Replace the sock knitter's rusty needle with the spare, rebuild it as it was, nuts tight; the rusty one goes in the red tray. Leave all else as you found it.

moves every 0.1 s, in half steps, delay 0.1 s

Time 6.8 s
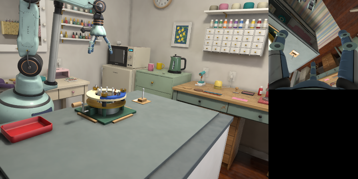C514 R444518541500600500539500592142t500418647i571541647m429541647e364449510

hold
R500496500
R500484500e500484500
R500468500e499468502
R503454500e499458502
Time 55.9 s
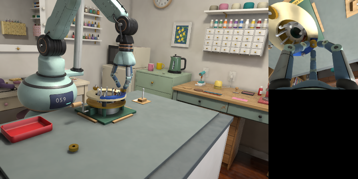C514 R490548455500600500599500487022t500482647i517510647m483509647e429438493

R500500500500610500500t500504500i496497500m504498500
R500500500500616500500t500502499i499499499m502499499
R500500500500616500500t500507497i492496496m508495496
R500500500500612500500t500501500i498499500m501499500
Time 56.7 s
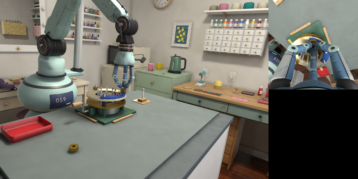C514 R490548455499600500478500402009t500488647i511507646m489506646e429438493

R500500500500614500500
R500500500500612500500
R500500500500612500500
R500500500498606499500
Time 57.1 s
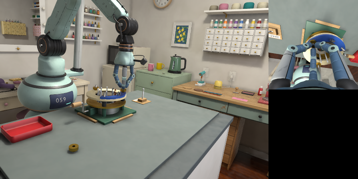C514 R490548455499600500413500451010t500487647i511507646m489506647e429438493

R500500500498570499500
R500500500500524500500
R500500500
hold
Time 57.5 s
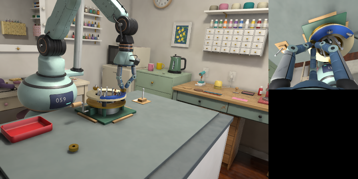C514 R490548455500600500400500491010t500487647i511507646m489506647e429438493

hold
R500508500
R502516501500492500500
R502514501500454500500
R500508500500412500500
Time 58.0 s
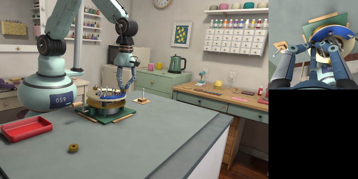C514 R490549455500600500401500485010t500487647i511507646m489506646e429439492

R500508500500392500500
R500508500500388500500i501499501
R500508500500388500500m500502501
R500508500500386500500
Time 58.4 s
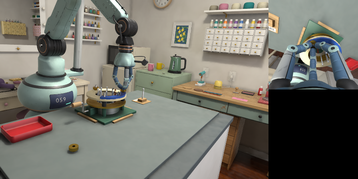C514 R490549455500600500440500420009t500487647i511507646m489505646e429438493

R500508500500386500500m500503501
R500508500501388503500i502499501m500503502
R500508500501388503500m500504502
R500508500500390500500m499504502
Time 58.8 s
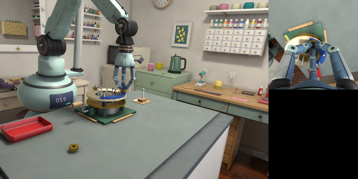C514 R490549454500600500519500402009t500487647i511507646m489505646e429439492

R500508500500388500500m499505502
R499508502499386502500i502499502
R500508500501388503500m498505502
R500508500501388503500m498505502
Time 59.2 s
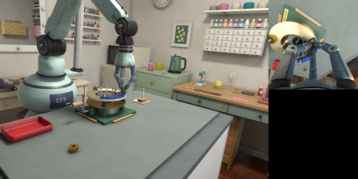C514 R490549455500600499585499447009t500487647i511507647m490506646e429438493

R500508500499386502500
R497508501500386500500m497504501
R498510499499388502500
R498510499499388502500
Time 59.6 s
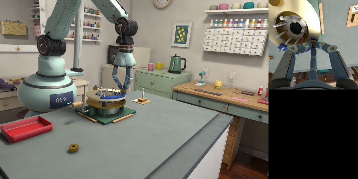C514 R491549455501600500596499527010t500487647i511507647m489508647e429438493

R498510499499388502500i503498501m497502501
R499510497499390502500
R499510497499388502500m498501501
R499508497500388500500m498500501
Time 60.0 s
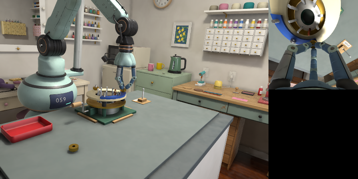C514 R491549455500600500546500589011t500487647i511507647m489509647e429438493

R499508497500386500500
R499508497498386499500m498499501
R501508498498386499500i504498501
R501508498497396501500i504497501m498499501
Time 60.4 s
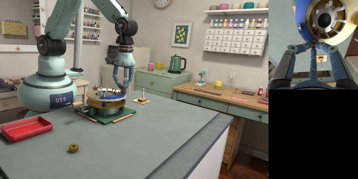C514 R490549455500600500466500594011t500487647i510507647m488508647e429438492

R501500498499434502500
R501492498500482500500m500499500
R501490498501540498500i503499501m501499499
R500494500500586500500i499502500m502499499
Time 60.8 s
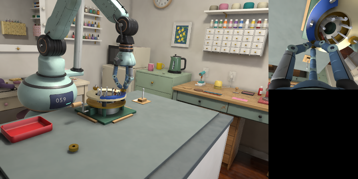C514 R491548455500600500437500577012t500487647i514504647m487507647e429438493

R500498500500606500500i498502499
R500500500500612500500i498502499m501500500
R500500500500610500500
R500502500500610500500
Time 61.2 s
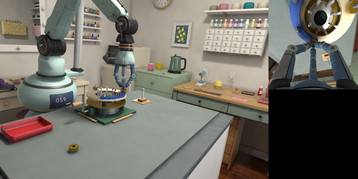C514 R490547455500600500509500600010t500487647i512506647m489506647e428438493

R500502500500612500500
R500500500500610500500
R500500500500610500500
R500500500501610498500
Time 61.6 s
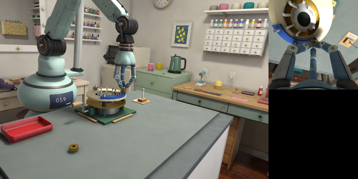C514 R490547455500600500579501561010t500487647i512507647m489506647e429438493

R500500500503612499500
R500500500502612501500
R500500500500612500500
R500500500500610500500
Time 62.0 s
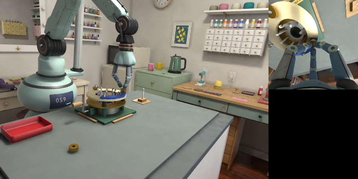C514 R490547455500600500598500482010t500487647i512507647m489506647e429438493

R500500500500610500500
R500500500500610500500
R500500500501610498500
R500500500501610498500
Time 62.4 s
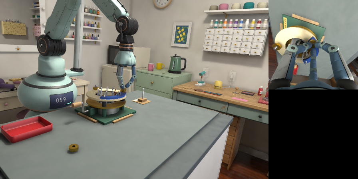C514 R491547455500600500554500416010t500487647i512507647m489506647e429438493

R500500500500612500500
R500500500500612500500
R500502500500612500500
R500500500500612500500
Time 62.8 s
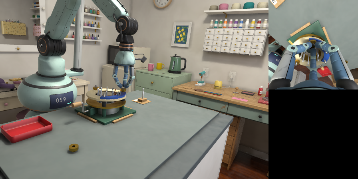C514 R491547455500600500475500403010t500487647i512507647m489506647e429438493

R500500500500612500500
R500500500501610498500
R500500500501610498500
R500500500500602500500
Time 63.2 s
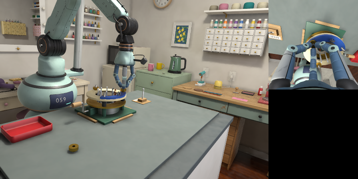C514 R491547455500600500412500453010t500487647i512507647m489506647e429438493

R499500502500566500500
hold
R500500500500504500500
hold
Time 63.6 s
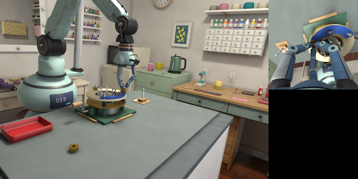C514 R490547455500600500400500491010t500487647i512507647m489506647e428438493

hold
R500510500
R498518499500492500500
R498514499500454500500
R500508500500412500500
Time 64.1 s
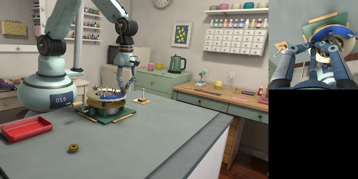C514 R490549455500600500401500489010t500487647i512506646m489506646e429438493

R501508498499392502500i500500501
R501508498499388502500m500502501
R500508500500388500500m500503501
R500508500500388500500
